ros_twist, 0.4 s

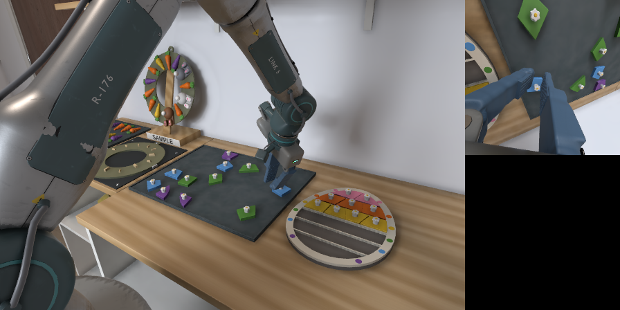R 474 407 69, -9 35 -93, -23 90 36, 17. Base. Camera 226 -283 496, 19 88 -43, 97 -24 -7

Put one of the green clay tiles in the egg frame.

twist: {linear: {x: -0.199, y: 0.168, z: -0.002}, angular: {x: -0.02, y: 0.00, z: -0.98}}
gripper: {position: 0.017}
cmd_vel: {linear: {x: 0.000, y: 0.000}, angular: {z: 0.000}}
